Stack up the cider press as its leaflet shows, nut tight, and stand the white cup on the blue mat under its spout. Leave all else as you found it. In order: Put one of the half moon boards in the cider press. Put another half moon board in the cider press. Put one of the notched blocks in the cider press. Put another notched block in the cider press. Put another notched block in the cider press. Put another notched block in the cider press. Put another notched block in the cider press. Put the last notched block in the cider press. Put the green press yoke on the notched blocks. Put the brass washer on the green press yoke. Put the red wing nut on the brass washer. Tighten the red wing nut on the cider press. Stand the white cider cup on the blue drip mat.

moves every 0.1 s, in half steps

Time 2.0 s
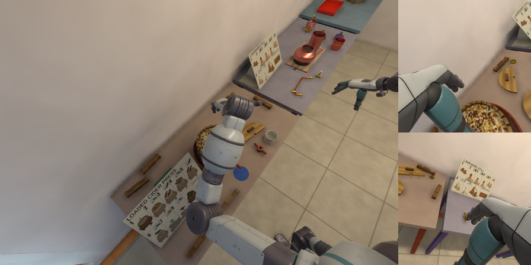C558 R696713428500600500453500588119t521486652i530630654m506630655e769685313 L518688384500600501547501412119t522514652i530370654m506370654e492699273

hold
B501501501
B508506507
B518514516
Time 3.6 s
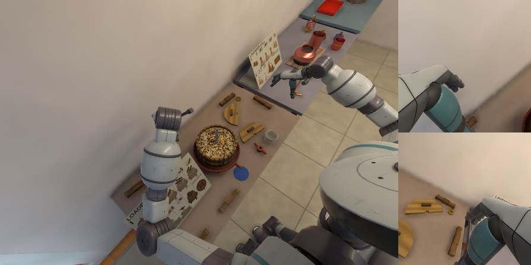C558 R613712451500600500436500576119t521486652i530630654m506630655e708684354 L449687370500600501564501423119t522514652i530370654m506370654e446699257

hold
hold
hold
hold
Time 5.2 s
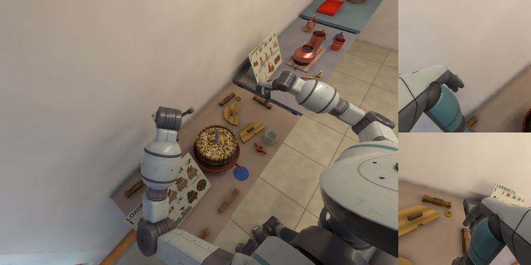C558 R584730454505600500472501596076t522510653i530606655m506606654e689693368 L448688371500600501564501424119t522514652i530370654m506370654e446699257

R409558509502536497500t500499500i500501500m500499500
R407558508502536497500t500499500i500499500m500498500
R407558508501536496500t500505500i500496500m500498500
R407558508501536496500t501518499i500488500m500494500
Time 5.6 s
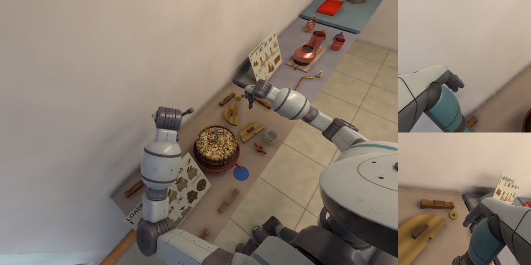C558 R565742456507600499498501600071t522513653i530604655m506605654e663709372 L448688371500600501564501424119t522514652i530370654m506370654e446699257

R408558506502538494500t500501500i500499500m500499500
R414556506502534494500i500502500
R424550506501530496500m500501500
R439540506500524497500
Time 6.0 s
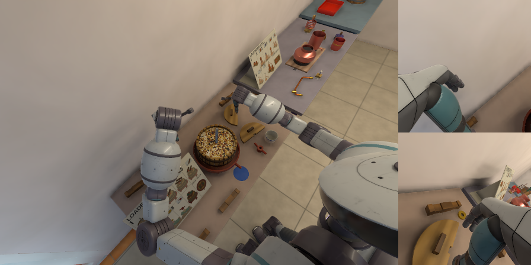C558 R548753458510600497522500598071t522513653i530603655m506604654e637718373 L448688371500600501564501424119t522514652i530370654m506370654e446699257

R455532505501516498500t500499500
R472520503501508498500
hold
hold
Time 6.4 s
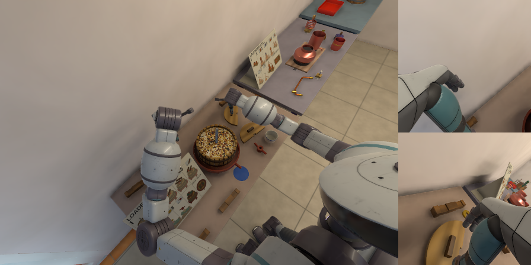C558 R543756458510599497527500596071t521512653i530604655m506604654e627720373 L448688371500600501564501424119t522514652i530370654m506370654e446699257

R503502500
hold
hold
R497520500
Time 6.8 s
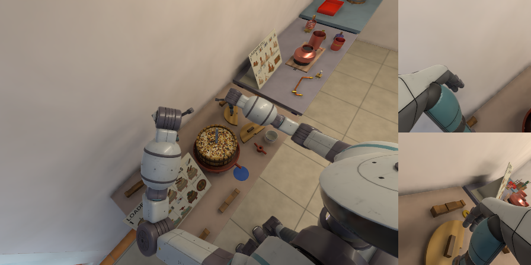C558 R543757458510599497527500596071t521512653i530604655m506604654e627720373 L448688371500600501564501424119t522514652i530370654m506370654e446699257

R494542501
R496554499e499512492
R497550500e502508494
R500540500e501508493
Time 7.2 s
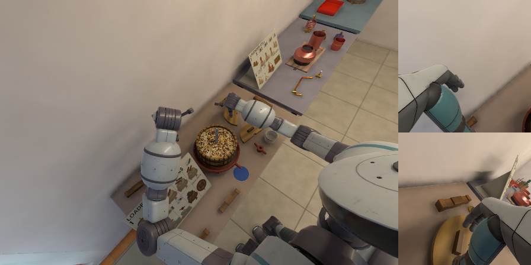C558 R542768458511599497527500596071t521512653i530604655m506604654e627722371 L448688371500600501564501424119t522514652i530370654m506370654e446699257

R500526500
hold
R498504499
hold
Rt500504500i500497500m500496500
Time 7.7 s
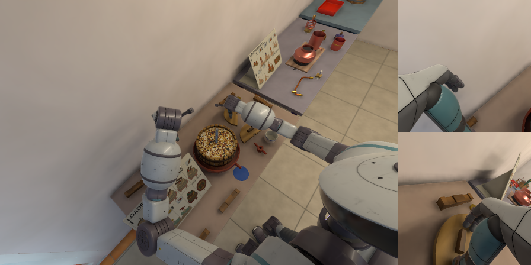C558 R542770458510599498527500596071t521512653i529604655m506604654e626722370 L448688371500600501564501424119t522514652i530370654m506370654e446699257

Rt500507500i500494500m500493500
Rt500510500i500490500m500490500
Rt500511500i500488500m500489500
Rt500510500i500488500m500489500
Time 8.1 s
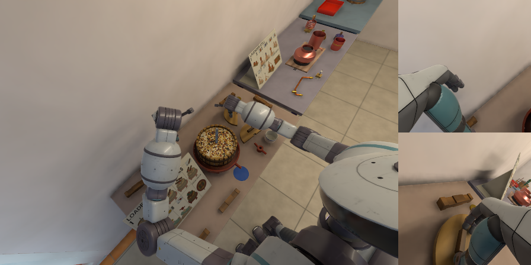C558 R542770458510599498527499596056t522520653i529598655m506595655e626722370 L448688371500600501564501424119t522514652i530370654m506370654e446699257

Rt500498500i501488500m500495500
Ri501498500m500495500
Rt500506499i500495499m500498500
Rt501523496i500489497m500494498
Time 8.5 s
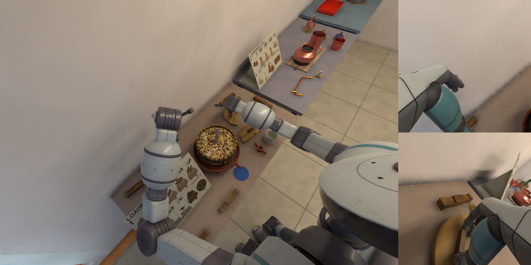C558 R542770458510599498527499596049t521519654i530590655m506587655e626722370 L448688371500600501564501424119t522514652i530370654m506370654e446699257

Rt503535492i499481495m500492497
Rt504536490i500478494m500491496
Rt504535491i499474494m500493498
Ri499472493
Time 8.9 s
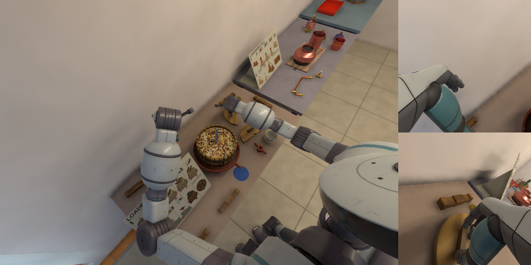C558 R542770458510599498527499596038t520526653i530593655m506577651e626723370 L448688370500600501564501424119t522514652i530370654m506370654e446699257

Rt505532491i499472493
Rt505531491i500473493
R502496501497496500500t505528492i500475494m500501500
R500484500497490500500t505526494i500476495m500501501
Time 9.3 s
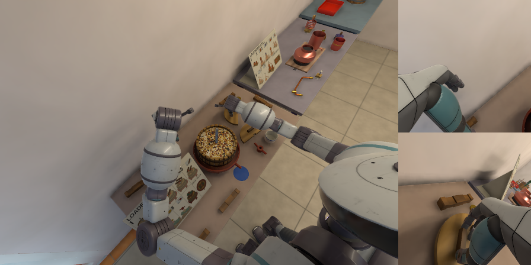C558 R542769458510599498525499597037t520527653i531593655m506575651e627723370 L448688371500600501564501424119t522514652i530370654m506370654e446699257

R500474500497484500500t505525494i499476495
R501470498500478500500t505524494m500501501
R504468495500472500500t504523495i498477495
R502470491499466502500t504522495m500501500
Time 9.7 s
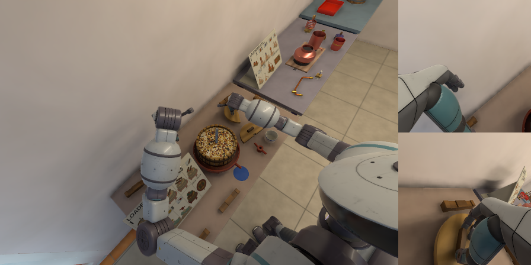C558 R542763458511599500508500600037t521527653i530594655m506576652e633721372 L448688371500600501564501424119t522514652i530370654m506370654e446699257

R503468490499462502500t504521495i499476495
R504470488499462502500
R506470487499462502500t504523495e555476511
R505470484499462502500t504524494i499475494e555472511
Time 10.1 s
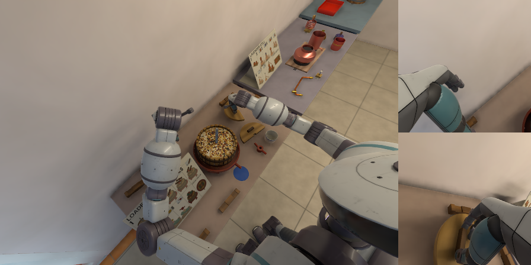C558 R543757455510599502479500598038t522527653i530594655m506577652e643717373 L448688371500600501564501424119t522514652i530370654m506370654e446699257

R506468479499460502500
R507464475499460502500
R509464469498462503500t504525494m500499500
R509462466498462503500i500474494
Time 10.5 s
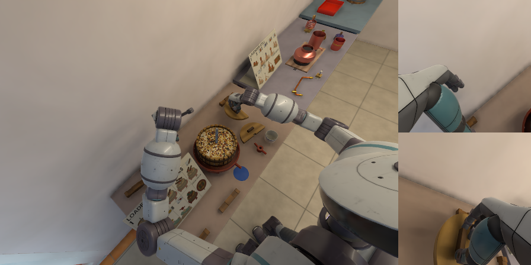C558 R544750449509600504453500588038t522527653i529594655m506577652e655711375 L448688371500600501564501424119t522514652i530370654m506370654e446699257

R511462463496462502500
R514458460496462502500
R516456454496462502500
R516454451496462502500
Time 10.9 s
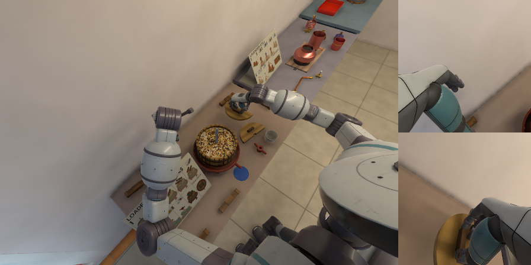C558 R547742440507600505430501571037t522527653i530593655m506576652e666703376 L448688371500600501564501424119t522514652i530370654m506370654e446699257

R517452447496462502500
R518452442494462501500t504524494i499475494m500501500
R519450441494462501500
R519448441496462502500
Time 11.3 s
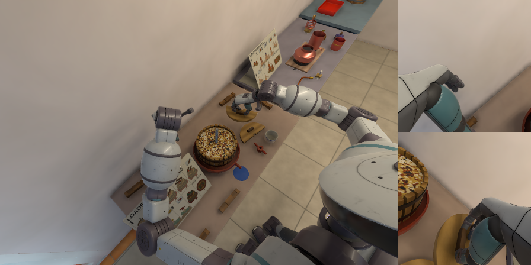C558 R550733430506600505415502552038t522527653i530593655m506577652e676694377 L448688371500600501564501424119t522514652i530370654m506370654e446699257

R518446438496460502500
R517448434496460502500
R513450432496462502500
R507452429496462502500
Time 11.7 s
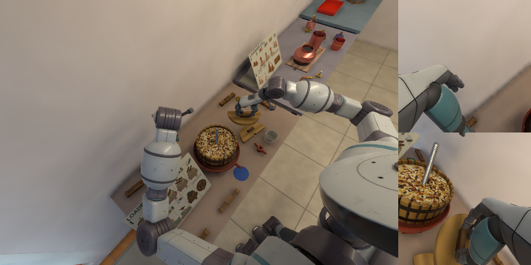C558 R553723416503600505403502526038t522527653i530593655m506577652e685684377 L448688371500600501564501424119t522514652i530370654m506370654e446699257

R500454429497462500500t504525494i499474494m500499500
R495458429497462500500
R489462430499462502500
R483464428500460500500
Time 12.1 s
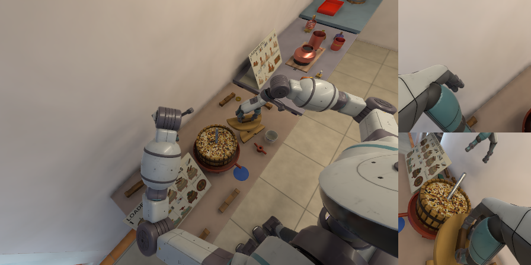C558 R552714401501600505400501498037t522527653i530593655m506576652e686680378 L448688371500600501564501424119t522514652i530370654m506370654e446699257

R478468429502460501500
R473470428502462501500
R469474430500462503500t504524494i499475494m500501500
R465478429500462503500
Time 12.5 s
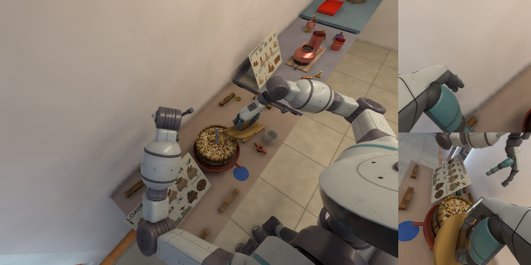C558 R546707384497600507406500466038t522527653i530593655m506577652e679683381 L448688371500600501564501424119t522514652i530370654m506370654e446699257

R458484431502462501500
R452490431502462501500
R444502435500464503500
R437518445500470503500
